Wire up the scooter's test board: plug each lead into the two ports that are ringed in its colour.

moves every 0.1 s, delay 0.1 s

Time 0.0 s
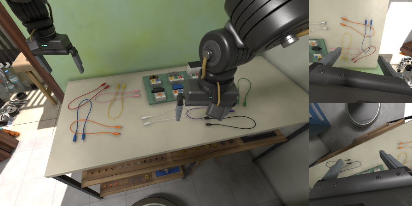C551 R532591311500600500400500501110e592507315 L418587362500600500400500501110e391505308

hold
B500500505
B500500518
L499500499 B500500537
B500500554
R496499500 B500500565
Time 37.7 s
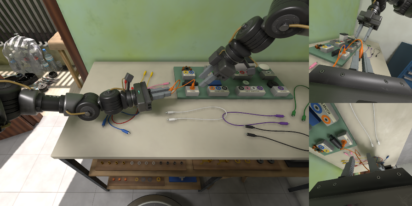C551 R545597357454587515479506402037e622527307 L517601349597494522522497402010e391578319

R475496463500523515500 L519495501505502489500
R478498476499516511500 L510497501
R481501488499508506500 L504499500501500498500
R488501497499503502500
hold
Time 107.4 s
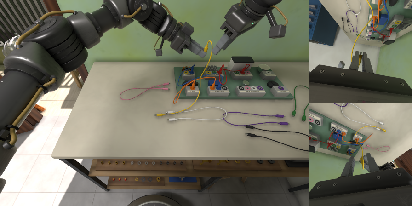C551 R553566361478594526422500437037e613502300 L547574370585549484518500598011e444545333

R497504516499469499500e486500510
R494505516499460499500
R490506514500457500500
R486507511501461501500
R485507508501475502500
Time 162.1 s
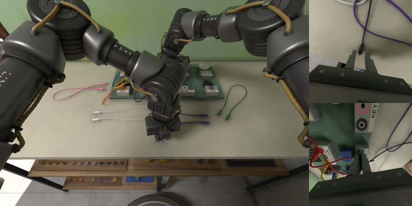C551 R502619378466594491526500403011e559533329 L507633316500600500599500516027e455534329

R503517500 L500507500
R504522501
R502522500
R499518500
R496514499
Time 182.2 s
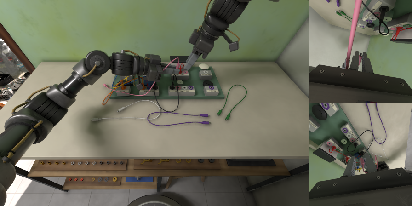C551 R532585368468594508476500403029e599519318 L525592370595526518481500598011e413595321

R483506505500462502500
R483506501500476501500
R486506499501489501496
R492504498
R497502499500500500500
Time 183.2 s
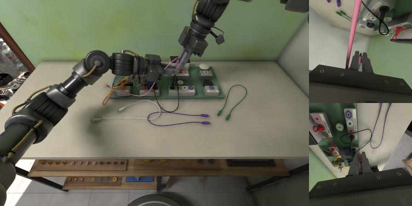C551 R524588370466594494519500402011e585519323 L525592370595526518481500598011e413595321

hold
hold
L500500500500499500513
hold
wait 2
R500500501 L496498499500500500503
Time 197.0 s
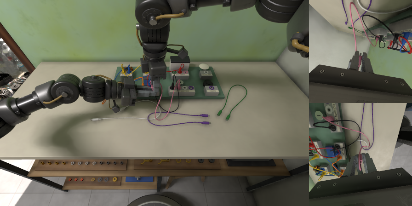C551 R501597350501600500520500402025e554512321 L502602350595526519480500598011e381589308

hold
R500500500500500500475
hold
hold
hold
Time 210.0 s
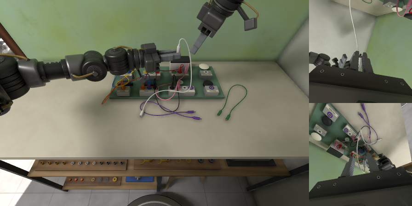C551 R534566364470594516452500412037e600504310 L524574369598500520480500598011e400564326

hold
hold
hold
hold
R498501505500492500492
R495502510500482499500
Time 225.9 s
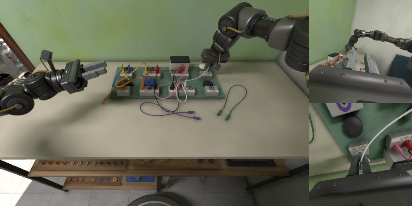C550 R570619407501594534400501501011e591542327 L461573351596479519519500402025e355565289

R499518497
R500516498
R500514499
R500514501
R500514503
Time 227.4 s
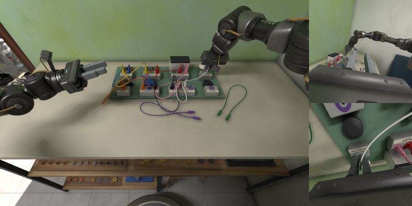C550 R570621407501594535400501501011e592544328 L461573351596479519519500402025e355565289

hold
R499502499499500501510
R499500499499500501508
hold
R500498499
R500492497e502491498
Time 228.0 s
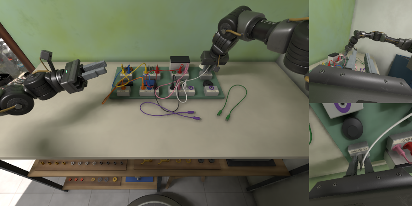C551 R570622407500594534400500501019e592544327 L461573351596479519519500402025e355565289

R500482493 Le499496501
R500466487500499500500
R501454479500498500506
R501453467499490500500
R500460456498482499500
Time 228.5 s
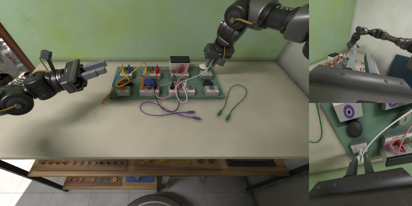C551 R570608401500594535400500499021e596535324 L461573351596479519519500402025e355564289

R500469448497476499500e542475473
R500473445498474500500e543478470
R500477443498473500500e542482468
R500479442498473500500
R500481441499472500500
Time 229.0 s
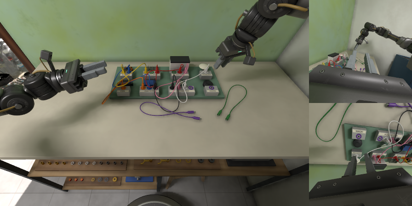C551 R569594378488595530408501462025e615524312 L461573351596479519519500402025e355564290

R500482442500473501500
R500484446500474502500
R500486453500477502500
R500491466500483501500e518497479
R499494477500489501500
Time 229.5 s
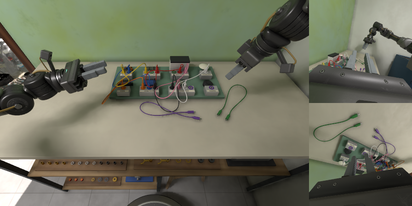C550 R569587353476594524430500429025e630522297 L461573351596479519519500402025e355564290

R499498489500494500500
R499499495
hold
R500500500
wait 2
B500500496
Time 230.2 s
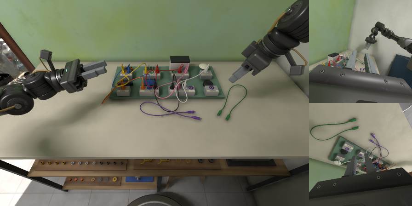C551 R569585349474594522435500424025e633521294 L461573351596479519519500402025e355564289

B500500485
B500500468
R502500499 L502500500 B500500451
B500500438
R503500499500501501500 L503499500 B500500430
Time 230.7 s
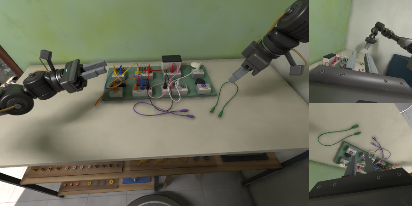C551 R569585349475594522435500424025e634521294 L461573351596479519519500402025e356564289

B500500427
B500500427
R500500499 B500500433
B500500443
B500500458
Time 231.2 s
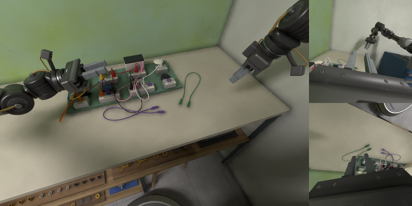C551 R570585349474594522434500425025e634521293 L462573351596479519519500402025e355564290

R498500500 B500500474
L497501499
R497499501500499499500
hold
hold
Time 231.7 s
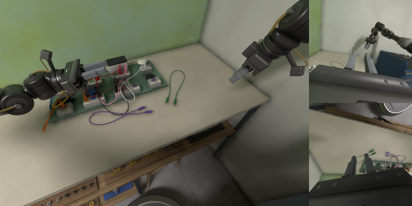C551 R569585349474594522435500424025e634521293 L461573351596479519519500402025e355564289

hold
R495498500500498499503
R486496500500495497500
R470499500500489494500
R457506499500484492500
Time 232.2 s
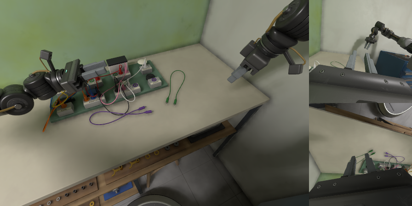C551 R567585349475594522437501422028e631520295 L461573351596479519519500402025e355564290

R446513499499481491500
R442517499499480491500e443490538
R440520499499480491500e437492537
R440522499498481491500e435496534
R440524499498481492500e433501531
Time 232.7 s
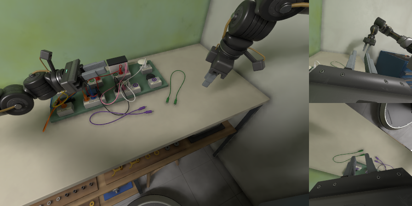C551 R544590349483598514462507408028e609515311 L461573351596479519519500402025e355564289

R441524499498481493500
R441526499498481493500
R442526499497481493500
R443529499497481494500
R445530499497482494500
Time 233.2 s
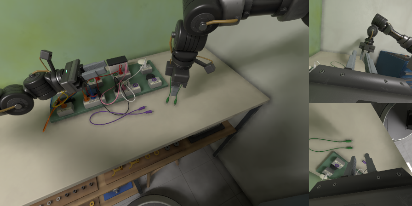C551 R516602349493600506493506400028e577517324 L461573351596479519519500402025e355564289

R450531499497483495500
R458529499497486496500e443516500
R472524500498491498500
R485518500
R495510500500499500500
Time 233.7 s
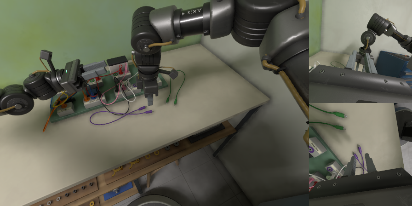C551 R495616349500600500518500402028e549525326 L461573351596479519519500402025e356564289

hold
R500500500
hold
hold
hold
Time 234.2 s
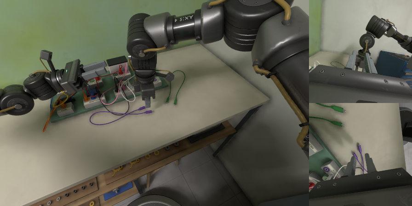C551 R493618349500600500519500402028e547527326 L461573351596479519519500402025e355564289

hold
hold
R504507501
R508515502
R511527503
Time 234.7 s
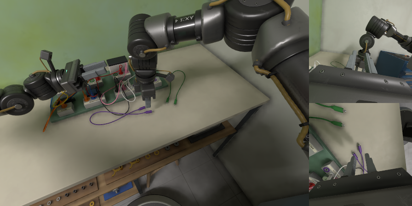C550 R494620349500600500519500402028e547528327 L461573351596479519519500402025e355564290

R512532503500501500500
R510534502
R507529502
R503521501
R501514500
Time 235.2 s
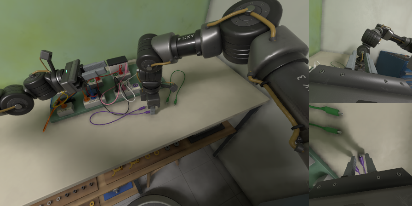C551 R498633350500600499518499402028e550537329 L461573351596479519519500402025e355564289

hold
hold
hold
R500501500500500500472
hold
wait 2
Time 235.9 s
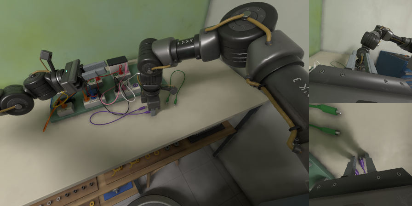C551 R498636350500600500518500402028e550540330 L461573351596479519519500402025e355564290

hold
hold
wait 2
R500496499 L502496501496500501512
R500489499 L505493502491501502500
R500476500 L508492504478502504500
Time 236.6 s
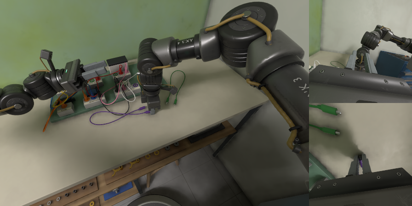C551 R498635350500600500518500402011e550539329 L462572351596480519519498402025e355564289

R501466501500500501500e507475496 L510496504466503506500
R503461504501501506500e521473497 L511499505456501508500
R504461506502503512500 L511501505451499509500
R506466509503505518500 L512502506450496509500
R507470510504506523500 L514503506450494509500e508472511
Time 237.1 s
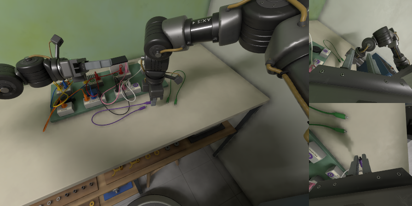C551 R499619352491600502516503401011e557530328 L466571353597504522521444420037e355556290

R507474511504506526500 L514504506450490509500e511469514
R506476511503507528500 L514504506451487509500
R505477511502506528500 L513504506452484508500
R505479511502506529500 L513505506453481508500
R505480513502506530500e561533485 L513506507454478508500
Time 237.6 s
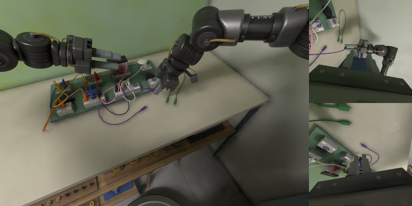C551 R501607357452587510502513401011e588533327 L472573356590536524540409487037e360543297

R505481513501506531500 L514506507455475508500
R504481513501506531500 L514506506457473508500e533467524
R503483512501505531500 L514506506459471508500
R502484513500505531500 L513507506461468509500
R501485513500504531500 L514507506463465509500
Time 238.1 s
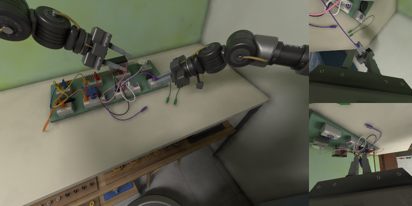C551 R503599363418555518486512402011e612551319 L478576359573564522540433563037e373530307

R500486513499503531500 L514507507465463509500
R498487513499502531500 L515508507467461509500e552474522
R496489512499502529500 L515509507470459510500e554475520
R493492510500501525500 L516509507473459510500e557478518
R490494507500501517500 L515509507477460510500
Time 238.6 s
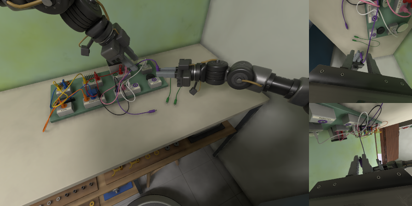C551 R503593369403512522478502402011e619574312 L485580362548586519494481598037e395518317

R490497504500500509500 L514508507482465509500
R492498502 L513507506489476506500
R496500500500500501500 L511507505494487503500
L507505503498495501500
hold
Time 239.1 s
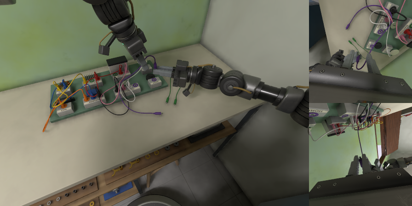C551 R500592370402500522478500402011e615582312 L491584365531594516455500589037e416514323

hold
hold
hold
L502500505500508501492
L505501510500518502500
L509503512499532503500
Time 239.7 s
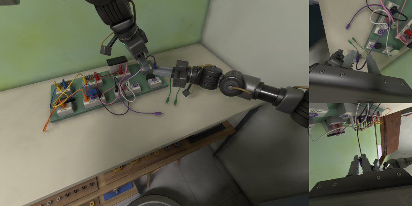C551 R500592370402500522478500402011e615582312 L492584366531594515456500590036e418514323

L512504511499541503500
L515505508500543502500
L517506505500538500500e541497501
L517507501500524500500
L514506499500511500496
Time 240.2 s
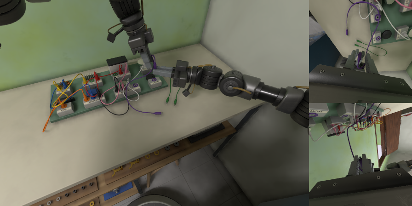C551 R500592370402500522478500402011e615582312 L497585370531595498507500600029e433514325

L508504498
L503502499
hold
L500500500500500500475
hold
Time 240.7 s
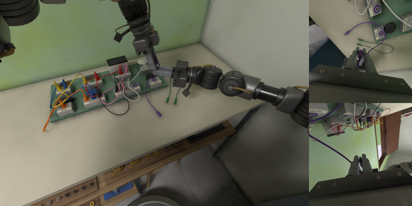C551 R500592370402500522478500402011e615582312 L502588370530595493522500598025e439514325

hold
hold
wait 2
R500500500500499500513
hold
hold
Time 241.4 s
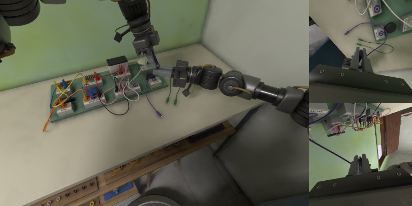C551 R500592370402500522478500402011e615582312 L501588370530595493522500598011e439514325

hold
L500500499
hold
R504500499500500500503 L498500500
R511500497 L495500503
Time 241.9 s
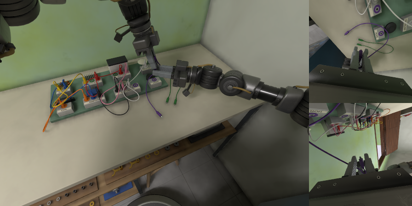C551 R500592370402500521479500402027e615582312 L501588370530595493522500598011e438514325

R525500494499501499500 L491503508500498500500
R540500490498501498500e531488481 L490507515501494499500
R540503486493501490500 L492511521501490499500
R527508483484501478500 L496514524500488499500
R509512481477502468500 L499516525500487499500
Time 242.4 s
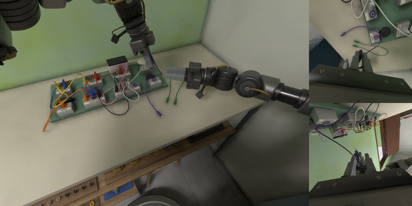C551 R513593366403508523477496403027e625578306 L498591376531595496514500599011e437516326

R499516481474505463500 L500518526500487499500
R494518481475507462500 L501519525501487499500
R492519481476510461500e458437533 L503522523500488499500
R491520481478512461500 L503523521501489499500
R490520481480513461500 L504526519500490499500
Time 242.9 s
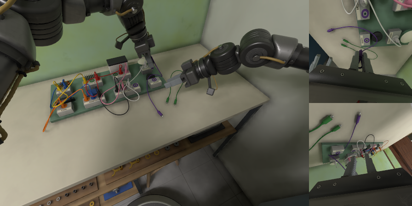C551 R513600358423562517461476411027e620552314 L499598386533594502495500600011e443526329

R488522481482515460500 L502527516501493499500
R487524482484516461500 L502527512500496499500
R487525483486516463500e397471519 L501522507
R488526485489514467500e402477509 L501516503
R491523488493510475500e420484502 L501509501
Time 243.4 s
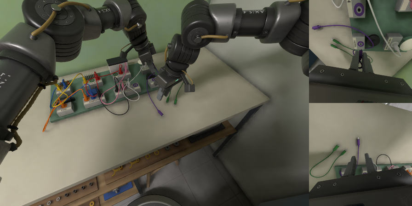C551 R508611349481598504427489432027e582532327 L500611393534594505485500599011e449536331

R494520492496506485500e451495499
R497513496
R500508498
L501500500
hold
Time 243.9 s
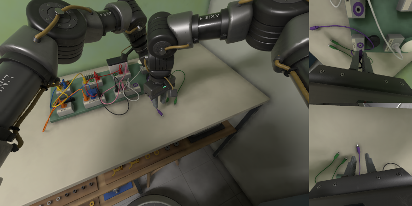C551 R505618347500600500421500438027e560528328 L500613393534594505485500599011e449538331

hold
hold
hold
hold
R503506498500502500500 L501502498500500504500
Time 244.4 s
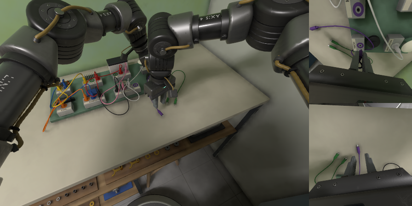C551 R505618347500600500421500438027e560529328 L500613393534594505485500599011e449538331

R506514496500503500500 L501503496499500507500
R509526494500504500500 L502506496
R510533495500504500500 L502507498
R507534496 L500509500500500501500
R504530497 L499509500
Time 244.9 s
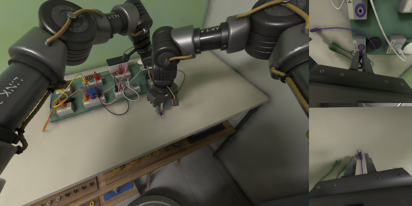C551 R508628345500600500418500442027e562534330 L500615392528596504485500599011e454539330

R502521498 L499509500
R502514499500500500473 L500509499
R500506500 L500509499
L498510499
L497515499
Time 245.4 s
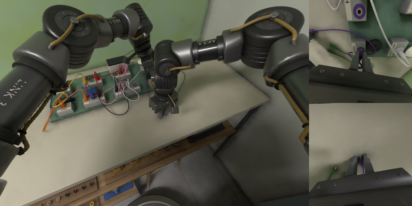C550 R509635345500600500418500443013e563542331 L501618392528596505485500599011e454541331

R499501500 L496519499
L497517499
R500501501500500500500
L500512500
L501511500
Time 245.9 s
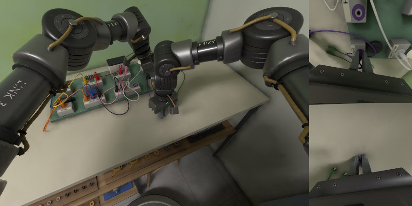C550 R509635345500600500418500443011e563542332 L500621393529596505485499599011e453543332

L501508500
R500501502 L500504499
L500503499
hold
hold
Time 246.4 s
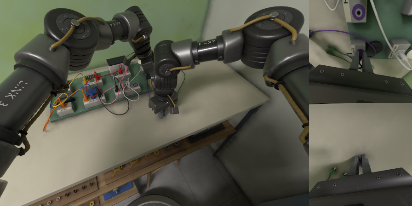C550 R509635344500600500418500443011e563541331 L501620393528596505485499599011e454542331

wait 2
R500493500 L500501499500500501510
R500482501e502484498 L500500499500500500507
R496464501503499503500e510473496
R492451500506498508500e520468494 L499498500499500500500
R485450500514495519500e541476493 L497491499
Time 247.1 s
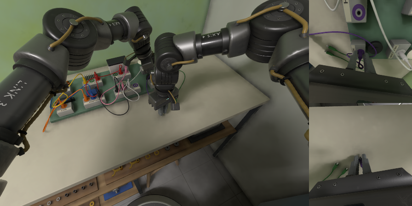C551 R509627344498600502418499442011e565537330 L501621392528596505485500599018e453542331

R480457501521492528500e558492493 L495481498
R475468502528490535500e566512493 L490465497
R471473502531490537500 L484453493500500500519
R468477502533491538500 L472451479500501499500e447454495
R467479502532492537500 L465460464
